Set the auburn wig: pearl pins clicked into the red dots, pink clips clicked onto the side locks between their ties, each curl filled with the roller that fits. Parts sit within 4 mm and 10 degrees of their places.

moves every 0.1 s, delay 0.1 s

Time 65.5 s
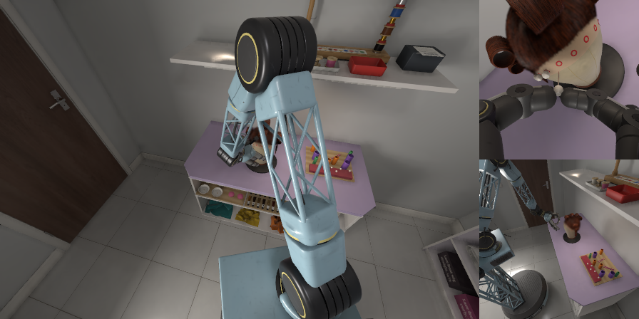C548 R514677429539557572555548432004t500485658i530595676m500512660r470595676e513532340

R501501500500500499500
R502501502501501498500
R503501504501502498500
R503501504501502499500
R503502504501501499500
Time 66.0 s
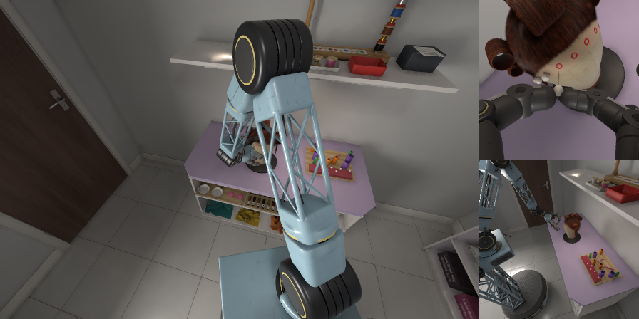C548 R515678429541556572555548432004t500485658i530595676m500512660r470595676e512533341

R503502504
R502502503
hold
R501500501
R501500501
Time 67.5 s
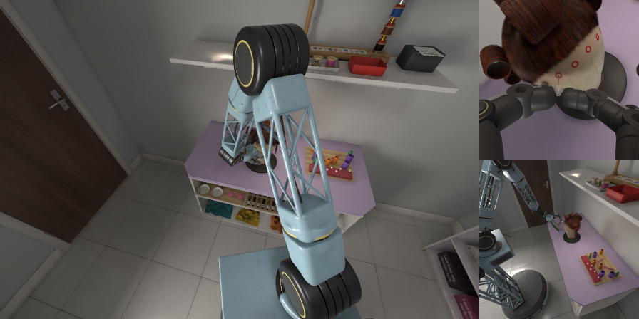C548 R518680433542555572555548432004t500485658i530595676m500512660r470595676e512535344

R503501503
R504502504
R504503505
R504503505
R504502505
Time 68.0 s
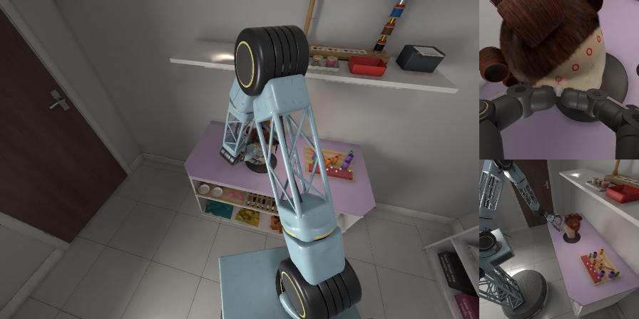C548 R519680434542555572555548432004t500485658i530595676m500512660r470595676e512536345

R505502506
R505504507
R507504507
R507503507
R507504507
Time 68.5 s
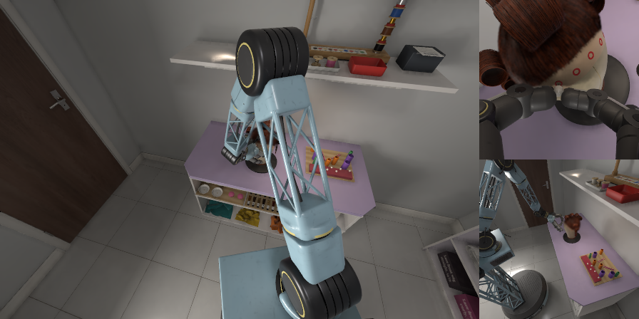C548 R521681436542555573555548432004t500485657i530595676m500512659r470595676e513537346

R506503507
R504503505
R504503505
hold
R505503505
Ri500499500m500492498
R504502505t500502499m500496499
R503502504t500499500i500501500m500500501
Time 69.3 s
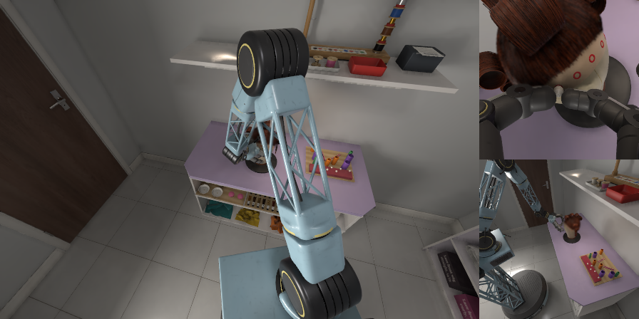C548 R521682438542555573555548432005t500485657i530595676m500512659r470595676e513538347

R500500500i500501500
R496497494m500501500
R491493488t500498500
R488491484t500497500i500512494m500503500r500512494
R491494489t500497501i500517490m500503501r500518490
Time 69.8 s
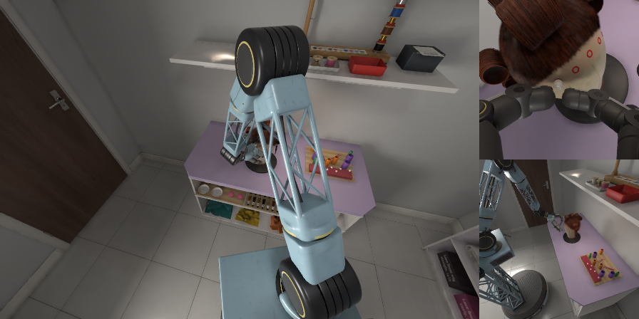C548 R519680434542555573555548432007t500483657i530596676m500513659r470595676e512536345

Ri500517490m500503501r500519489
Ri500513491r500515489
Ri500512491r500512490
R500500499i500509492r500510492
R498500499i500508493 B500500499
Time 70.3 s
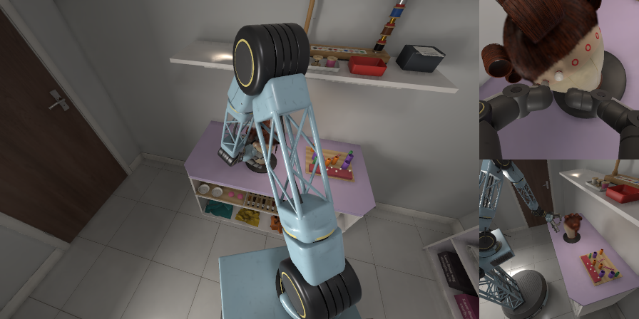C548 R517679432542555572555548432012t500481658i530619662m500516660r470619661e511535343

B500500497
R498500500i500503497r500501499 B500500495
R497500500500499500500i500505496 B500500493
R494500499 B500500490
R492500498500499500500 B500500488
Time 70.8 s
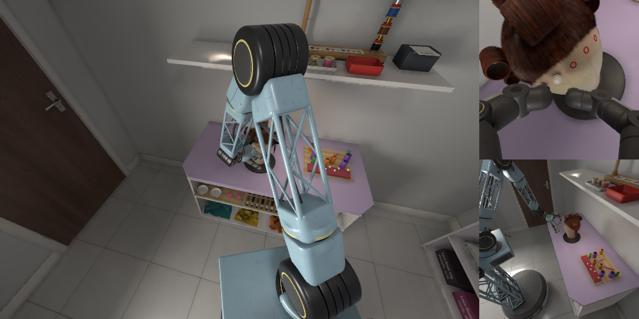C548 R515679432542555573556548432012t500481658i530621660m500516660r470623658e511535343

R490500498500498500500 B500500487
R487500498500498500500 B500500485
R484500497500497500500 B500500483
R482500496500497500500 B500500482
R481499495500497500500 B500500481
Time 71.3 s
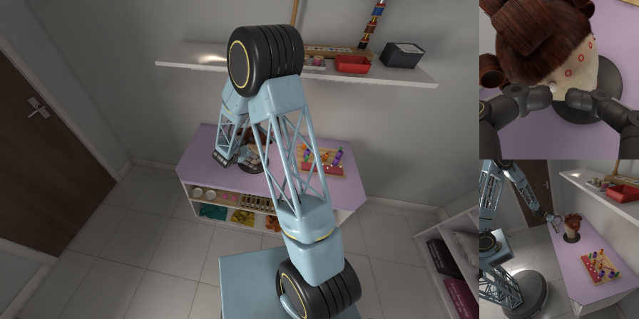C548 R508679430539555574559548434012t500481658i530623658m500516660r470623659e508535342

R478499495500496500500 B500500479
R477500494500496501500 B500500478
R476501493500496501500 B500500478
R475500493500496500500 B500500477
R474500492500496500500 B500500476
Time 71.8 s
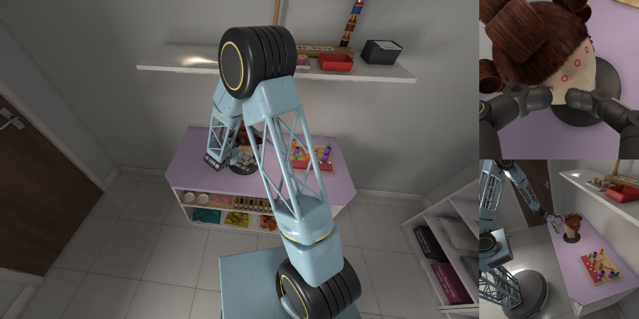C548 R496679427533555577563548439012t500481658i530623658m500516660r470623659e504535340

R473500491500495500500 B500500476
R473500491500495500500 B500500476
R473500490500495500500 B500500476
R473500490500495500500 B500500477
R473500489500495500500 B500500478
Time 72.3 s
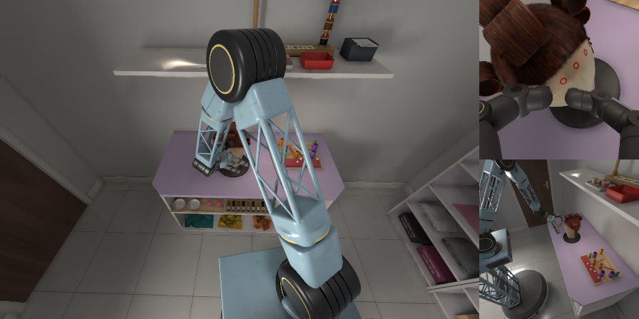C548 R481679422526555579568548444012t500481658i530623658m500516660r470623659e499536338

R473500488500496500500 B500500478
R475500489500496500500 B500500479
R476500489500495500500 B500500480
R477500489500496500500 B500500482
R478500489500496500500 B500500483
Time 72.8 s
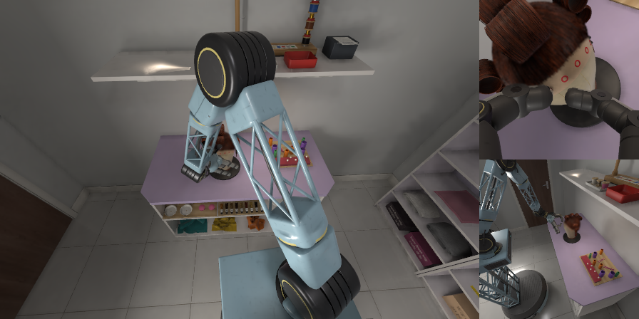C548 R467679416520555581573548450012t500481658i530623658m500516660r470623659e495536335

R479500489500496500500 B500500484
R482499490500497500500 B500500486
R484499491500497500500 B500500489
R484500491500497500500 B500500491
R487500492500497501500 B500500492
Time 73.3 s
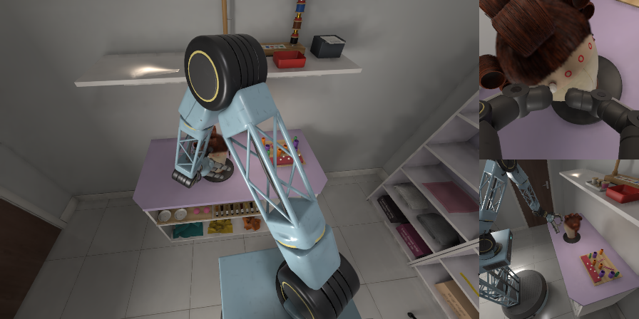C548 R456679411515555582576548455012t500481658i530623658m500516660r470623659e491537333

R490500494 B500500494
R493500495500499500500 B500500497
R493500496500498500500
R494500497
R497500498
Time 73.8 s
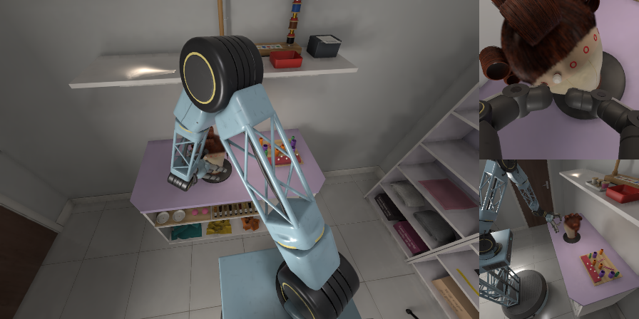C548 R451679408511555583577548458012t500481658i530623658m500516660r470623659e490537332

R498500498
hold
hold
hold
R514502496497499500500
R530505493493498500500
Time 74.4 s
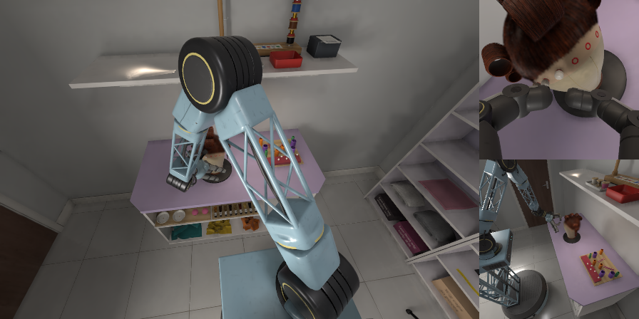C548 R450679407511555583577548458012t500481658i530623658m500516660r470623659e489537332

R546507495490496500500
R554510498488495499500
R559513502486495499500
R561514505486496499500
R561514509486496499500
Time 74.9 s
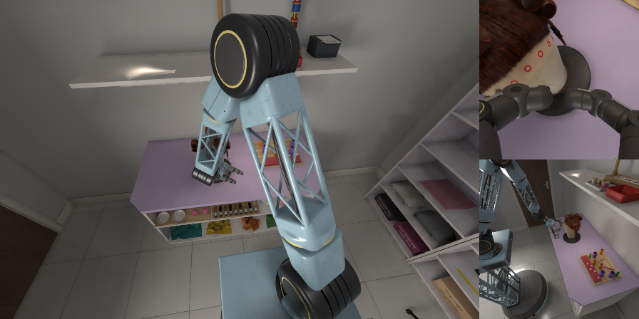C548 R474684405507569572580539455012t500481658i530623658m500516660r470623659e506529332

R560514512486495499500
R560513516486495499500
R559514519486496499500
R558514524486496499500
R556514527486495499500
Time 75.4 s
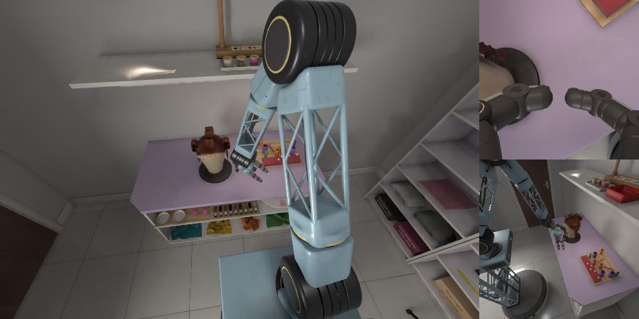C548 R506692412503585553585526454012t500481658i530623658m500516660r470623659e526527337

R553514529486495500500
R550514530486496499500
R549514533487496499500e477526527
R549515536487495499500e488533534
R551518537486496499500e496539540
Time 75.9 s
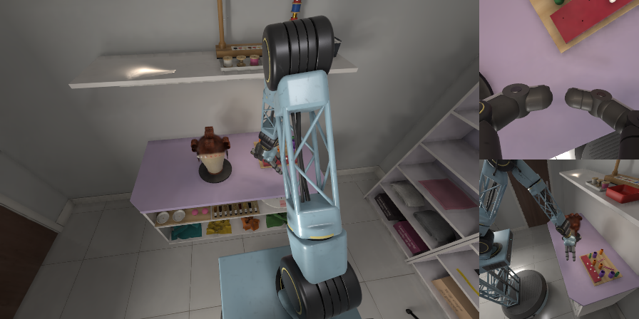C548 R535700427499595530589514456012t500481658i530623658m500516660r470623659e524535348

R546519537486496498500
R540520534488496498500
R534521530490496499500
R524521522492497500500
R514520514494498500500
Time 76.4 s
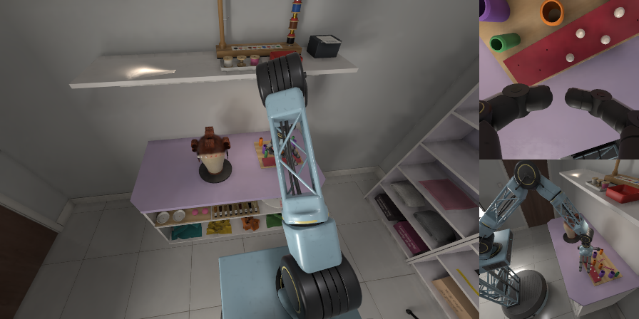C548 R559711446500600506592502462012t500481658i530623658m500516660r470623659e525559369

R506513506
hold
hold
hold
hold
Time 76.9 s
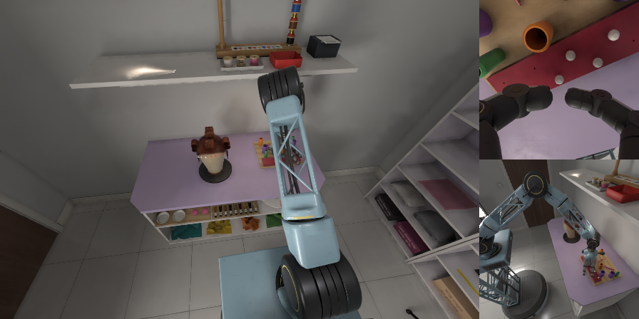C548 R563716449500600500593500464012t500481658i530623658m500516660r470623659e527567374

hold
R501509500
R501518500
R502520500
R501514500
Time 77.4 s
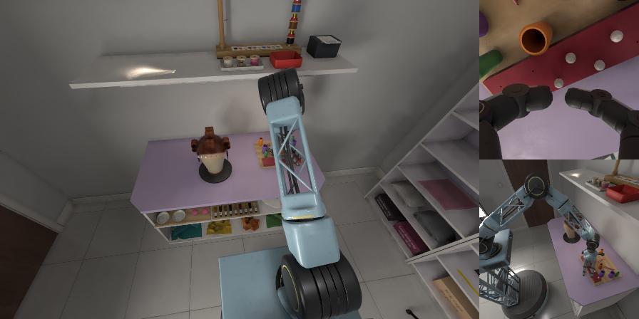C548 R563720449500600500593500463012t500481658i530623658m500516660r470623659e528569376

R500507500
R500502500
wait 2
Rt500502500i500501499m500499500r500502498
Rt500505500m500495500
Rt500505500
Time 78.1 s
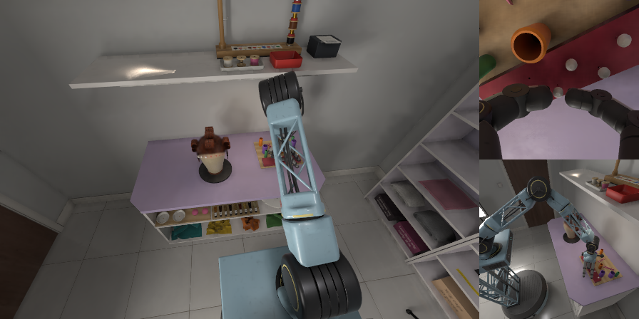C548 R563724449500600500593500464012t500481658i530623658m500516660r470623659e528572377

Rt500505500i500502498m500495500
Rt500504500m500495500
Rt500500499m500499499
Rt500501498i500500499m500495497r500501499
Rt500504496i500496503m500492494r500497503
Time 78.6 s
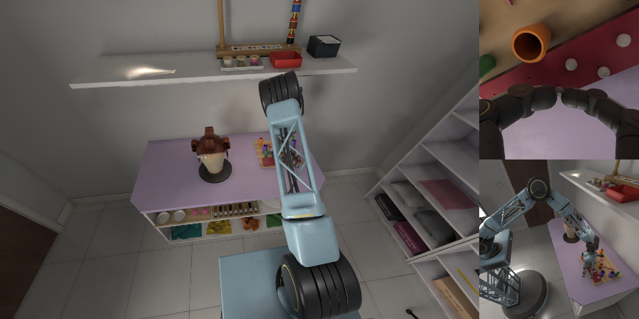C548 R563724449500600500593500463004t500485659i530622659m500512661r470622660e528572377

R500499500i500493506m500491495r500493506
R500491500t500506496i500493505m500491495r500491507
R500483500t500506497i500495504r500491507
R500479500500499500500i500496503r500493505
R498480498501498499500i500494504r500495503
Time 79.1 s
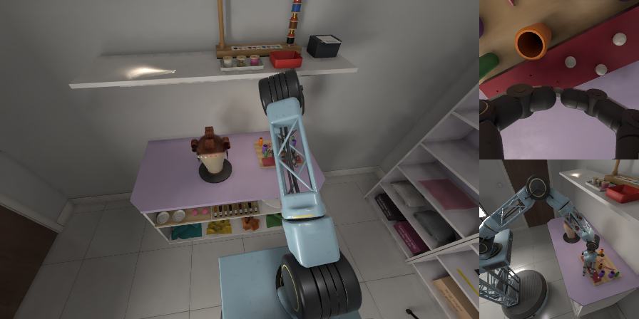C548 R563720449500600500593500463004t500485658i530612668m500512660r470613667e528569376

R492481494503497499500i500496502
R483482488505495500500i500498501r500497502
R472489478507492500500i500498501r500494503
R462497472509490499500i500495503
R453501467511489498500
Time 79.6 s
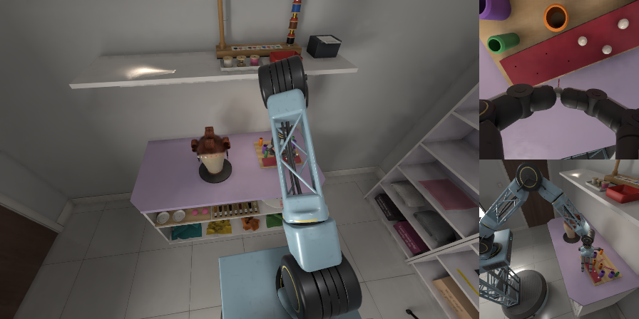C548 R556712444500600508596502472004t500485658i530607670m500512660r470607671e525557367

R448502466513488498500r500495502
R446499467513488498500i500497501r500494503
R446494469514488497500
R444488471515488496500i500498501r500495502
R445483473516488496500i500496502
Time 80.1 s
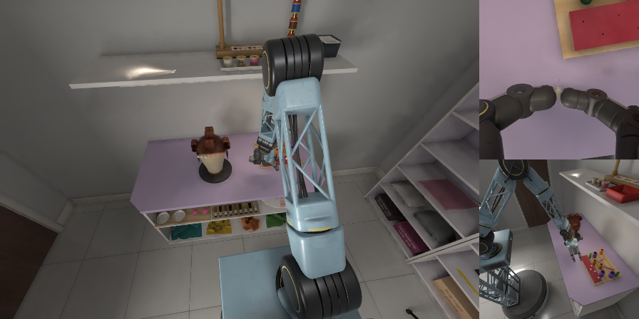C548 R528711427501595532600501494004t500485658i530600674m500512660r470597675e526541354

R446478476516488495500e488485480
R446475478517487494500e473486477
R446473477517487492500e466488475
R449471477518487491500e463490474
R453470477518487491500e462492473
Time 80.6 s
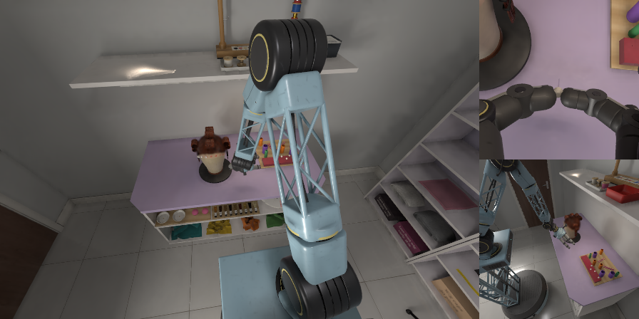C548 R499698414500581559598487517004t500485658i530597676m500512660r470594676e517533342

R455470477518487490500e464495474
R456471477518486489500e465498475
R457471477518486489500
R459474481517488489500
R463479488515489490500
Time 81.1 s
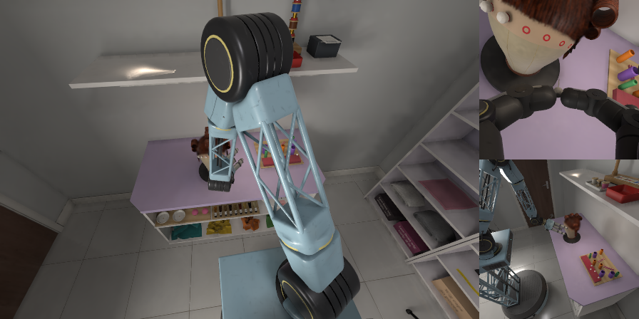C548 R474681402495557582586461533004t500485658i530597676m500512660r470594676e498529328

R472490502512490492500
R483500514510493494500
R492504514506496497500
hold
hold
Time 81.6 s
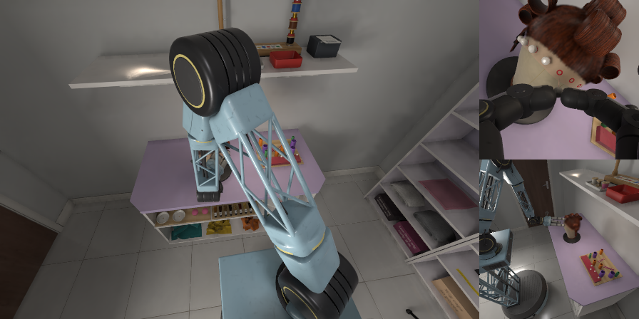C548 R461676402488541590574443536004t500485658i530597676m500512660r470594676e488534326

hold
hold
R500500501
R500500502
R500501502
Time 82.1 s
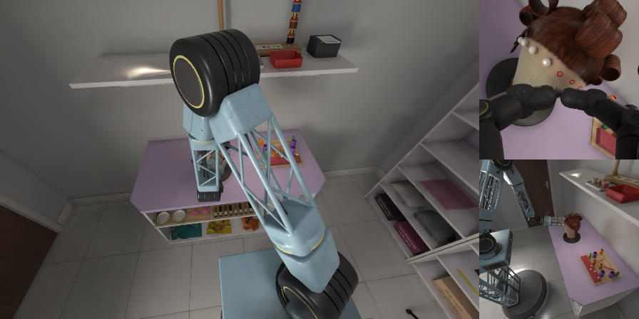C548 R461676403488541590574443536004t500485658i530597676m500512660r470594676e487534327

hold
hold
hold
R501500501499499500500
R501500503
R502500504499498500500
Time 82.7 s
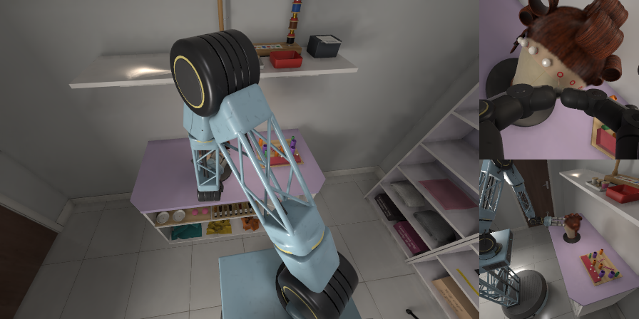C548 R461677404487541590574443536004t500485658i530597676m500512660r470594676e488534327

R501501504498498500500
R501501504
R500501504
R499502503
R499501502
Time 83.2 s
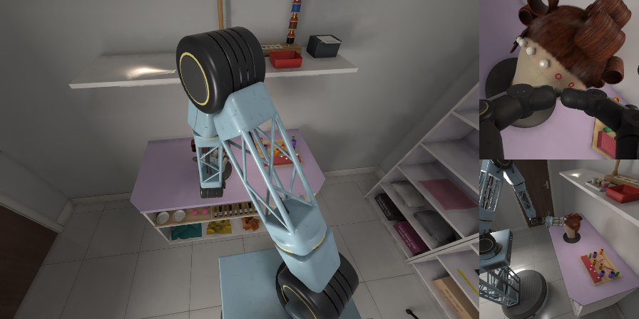C548 R461677406486543589573444539004t500485658i530597676m500512660r470594676e489534328

R500500501
R500501501
R500501502
hold
R501500501
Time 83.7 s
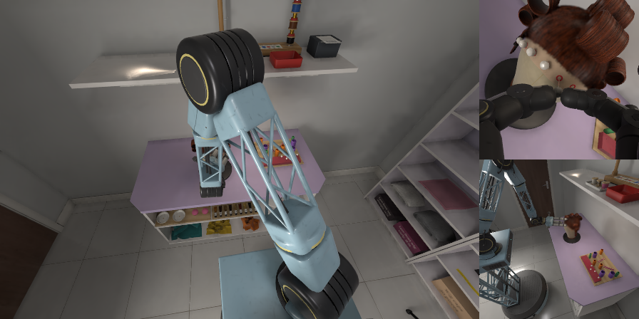C548 R461678407486543589573444539004t500485658i530597676m500512660r470594676e489535329

R500501501
R500501503
R500501504
R500501502t500506496i500499500m500492496
hold
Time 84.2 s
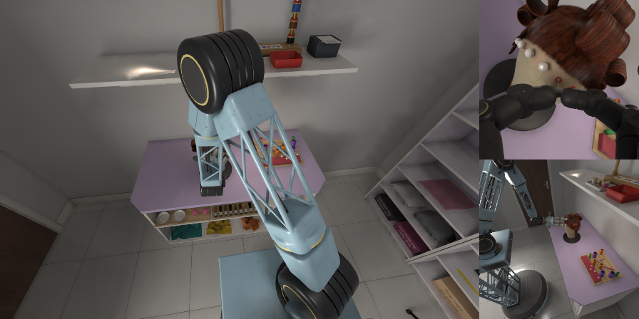C548 R461678408486543589573444539004t500485658i530597676m500512660r470594676e489535330

R500500500
Ri500499500
hold
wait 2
R500499499
hold
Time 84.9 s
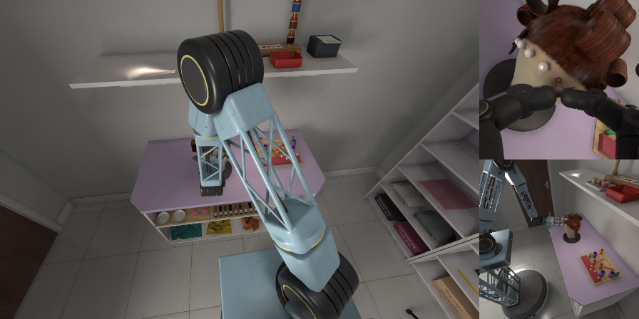C548 R461678408486543589573444539004t500485658i530594676m500512660r470594676e489535330

hold
hold
hold
R500501502
R500502504
R499502505
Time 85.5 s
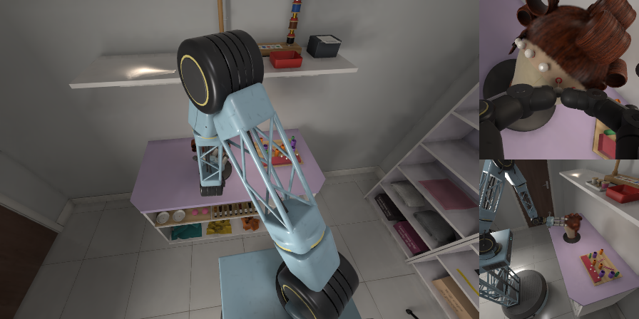C548 R461678409486543589573444539004t500485658i530594676m500512660r470594676e489535330

R499502505
R499503506
R500503506
R500502506
R500503507
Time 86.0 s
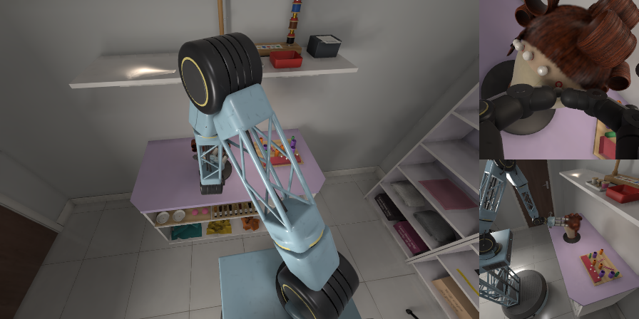C548 R460679411486543589573444539004t500485658i530594676m500512659r470594676e489537332

R499504508
R499503507
R500502507
R500503507
R500503506
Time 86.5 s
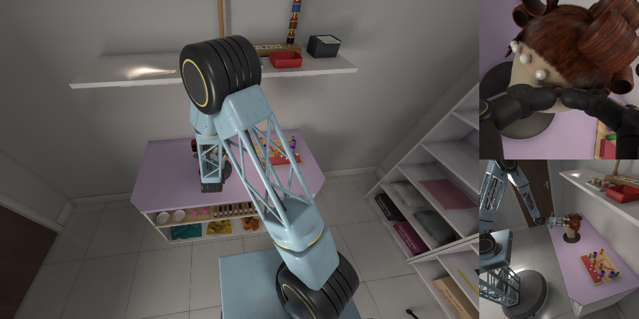C548 R460681414486543589573444539004t500485658i530594676m500512659r470594676e489538334

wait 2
R500502504t500504498m500495499
R501501502t500501500m500499500
R505497495500497498500t500499500m500501500
R513492489500493494500
R526489491500488490500t500498500i500502499m500502500r500502499
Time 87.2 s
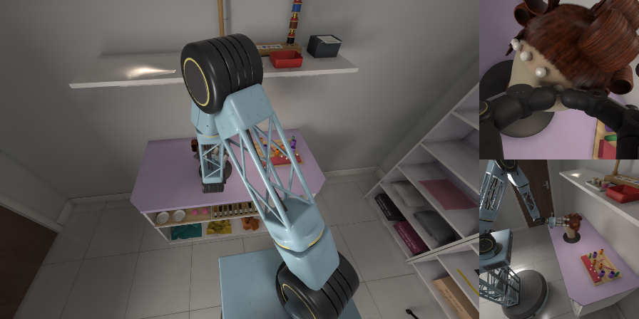C548 R461680412484544588570442542004t500484657i530594676m500512659r470594676e490537333

R537491498499484487500t500497500i500515492m500504501r500515492
R544495506498482485500i500520489r500520489
R546497511499482485500i500517490m500503501
R546499513499482485500i500515490r500515490
R545500516498481484500i500512491r500512491
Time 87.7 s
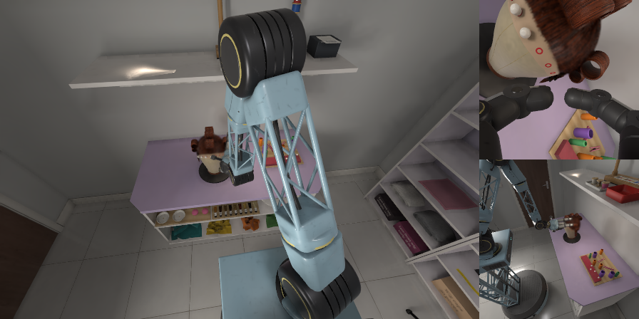C548 R482677413470551581537428559011t500482657i530613666m500516660r470613666e506529332

R545502517498481484500r500510492
R545503517499481484500i500505496e531497506
R543505518499481485500t500499501
R542506518499482485500i500501499
R543507518499482484500
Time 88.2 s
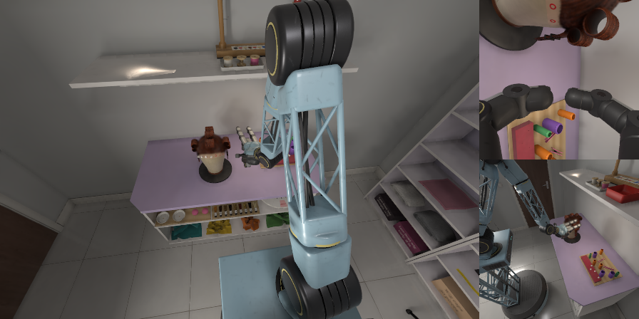C548 R505679422461563567492425566012t500481657i530624658m500516660r470624658e524526336

R542508517498482484500i500501499
R541510517498482484500i500502498
R541511518499481484500
R540513518499481484500e512511516
R539514517498482484500i500503497e507513518
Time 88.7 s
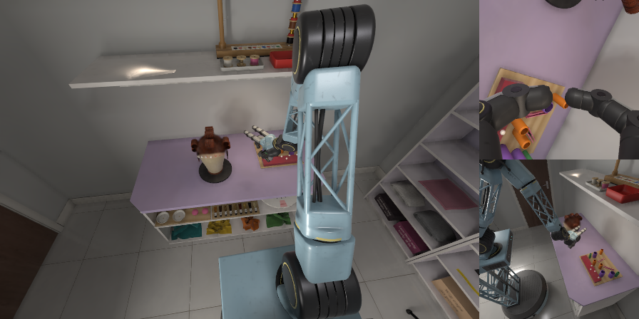C548 R528684432461576552449436557013t500481658i530623659m500517660r470624657e537529342

R539515516498482484500e504515519
R539516517499482484500
R538518517499482484500
R537519516499482484500
R536520516499482484500
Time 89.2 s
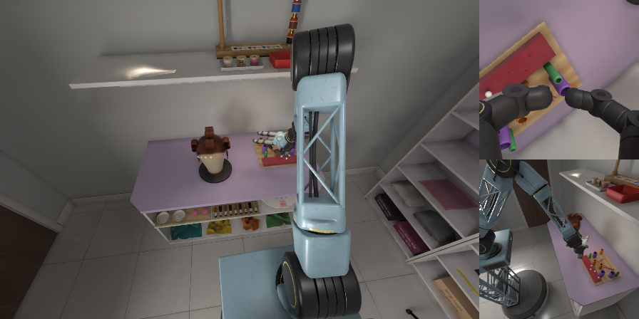C548 R550694441470588537416457534013t500481658i530622659m500517660r470624657e539538353

R536521516499482484500
R535523515499482484500
R533525514500482484500
R528525513500484485500
R524524510500486487500
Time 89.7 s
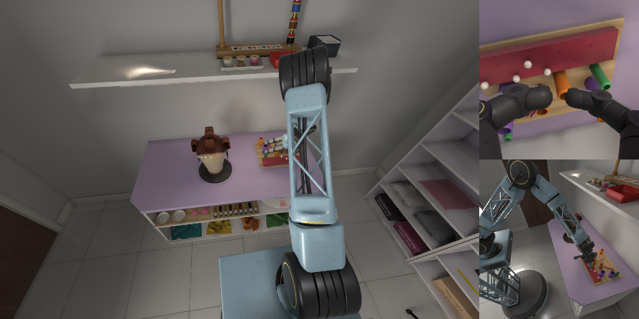C548 R569706448486595528401485501013t500481658i530622659m500517660r470624657e538552365

R516523507500488489500
R510520504500491491500
R504511502500495495500
R500503500500499498500
hold
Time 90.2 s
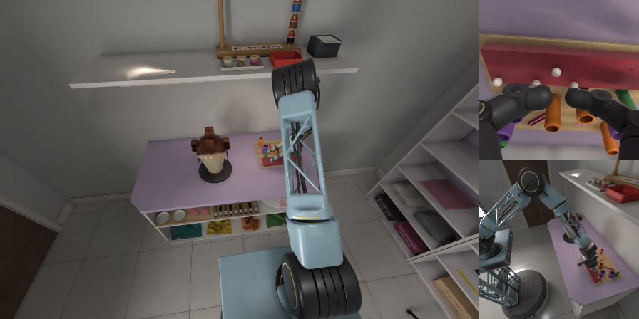C548 R576716451496597525401500484013t500481658i530622659m500517660r470624657e536561372

hold
R500507500
R501514500
R501516500
R501514500e509506504
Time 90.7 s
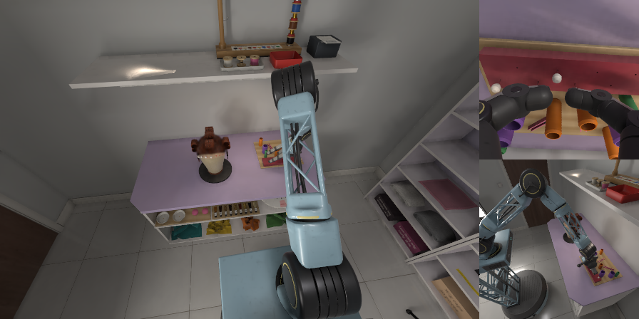C548 R576720451496597525401500485013t500481658i530622659m500517660r470624657e536563373

R501510500e509505503
R501508500e505504503
R499505500e502503502
Re501501500
hold
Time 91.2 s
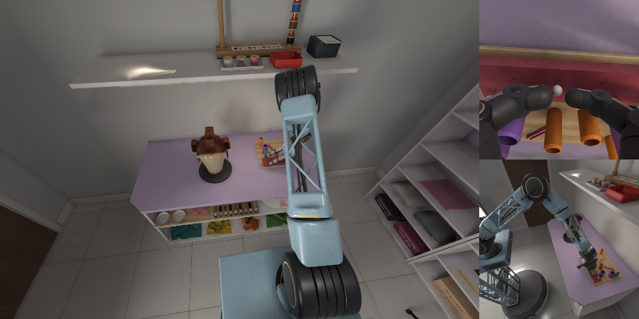C548 R576724451496597525401500485013t500481658i530622659m500517660r470624657e539566375

hold
Rt500502500i500502498m500499500
Rt500505500m500495500
hold
Rt500505500i500503497m500495500
Rt500504500m500495500
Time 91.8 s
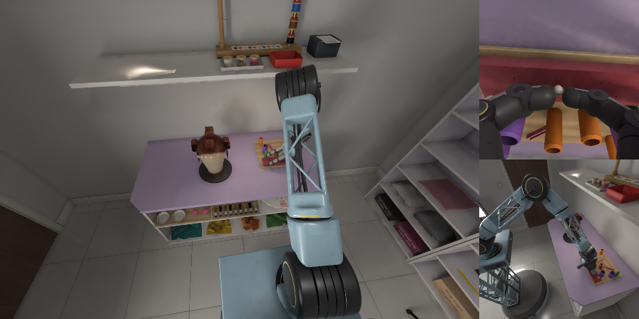C548 R576724451496597525401500485005t500485658i530621660m500513660r470624657e539566375

Rt500499500m500499500
Rt500501498i500502498m500495497r500498502
Rt500504497i500498501m500492495r500493506
R500499500t500505496i500494504m500491494
R500491500i500493505m500491495r500492506
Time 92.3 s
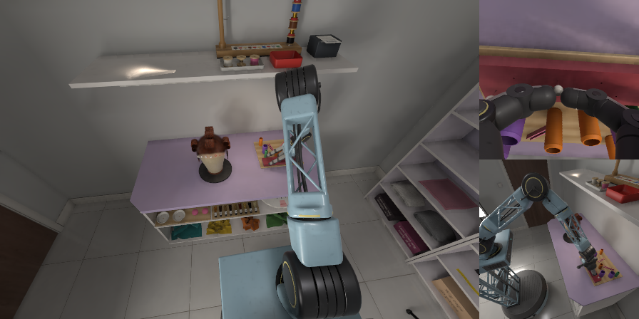C548 R576724451496597525401500485004t500484658i530617663m500512660r470621660e539566375

R500483500t500507496i500495504m500490495r500492506
R499479500500501501500i500498501r500492506
R499478499500502502500r500492505
R498476494500506505500r500492505
R495474487501510509500i500502498r500492505
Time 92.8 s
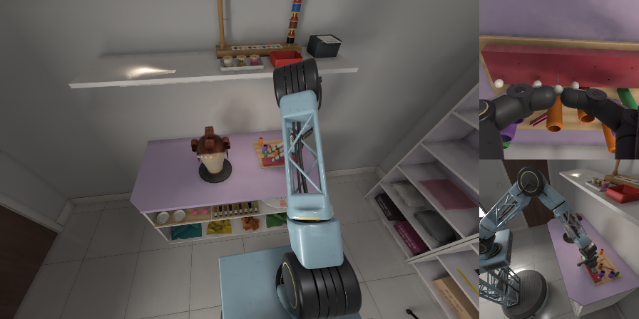C548 R576714451495597526401498487004t500485658i530605672m500512660r470609669e537561371

R488474477501513512500r500492505
R479477468501516514500
R468484465501518516500
R460490466500518517500
R454495473500519518500e512481483
